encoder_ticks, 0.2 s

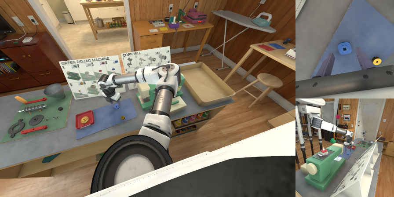R joints 41 94 -106 107 -91 73 -76, 706 93 56, 0 0 -100, -61 -79 0, 56. Torso joints 648. Base. Camera 241 -21 671, 57 -17 -80, -29 -96 0
2510,3120,836,3270,1013,2877,1184,56,648,0,0,2048

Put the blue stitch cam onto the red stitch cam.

2506,3110,825,3263,1002,2868,1184,56,648,0,0,2048
